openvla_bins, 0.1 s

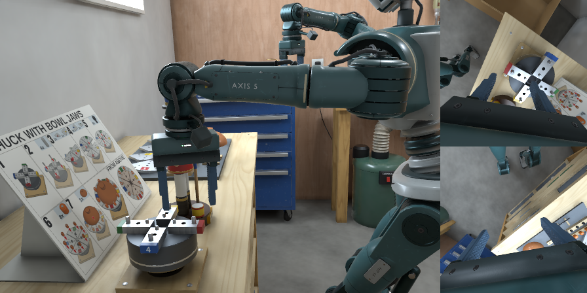R 254 -248 1316, 6 96 26, -60 24 -77, 110. L -55 95 665, 4 96 27, -98 9 -16, 71. Base. Camera 403, -6 -96 -26

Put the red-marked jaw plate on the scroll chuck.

128 128 128 128 128 128 255 141 123 141 129 154 137 235 128 128 128
